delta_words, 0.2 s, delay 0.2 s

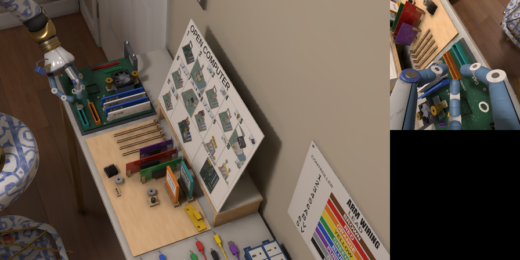R -259 1437 1245, 47 71 -53, -48 71 51, 22, tips 0 -20 146, 16 9 145, -16 9 146. Base. Camera 1516, 5 78 62, 100 -6 0

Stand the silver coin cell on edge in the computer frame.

R right 1 tipnear 6 tipright 6 open 8t500498501i504503501m496503501 B500500500
